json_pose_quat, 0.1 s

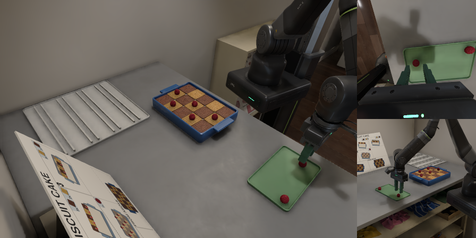R 301 415 902, 0 0 -100, 98 21 0, 34. Base. Camera 885 628 1419, -40 -66 -64, -87 49 4
{"arm": {"position": [0.301, 0.415, 0.902], "rotation": [0.001, -0.630, -0.776, 0.000], "gripper": 0.034}, "base": [0.000, 0.000, 0.000]}

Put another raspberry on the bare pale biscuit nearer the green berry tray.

{"arm": {"position": [0.300, 0.416, 0.893]}}
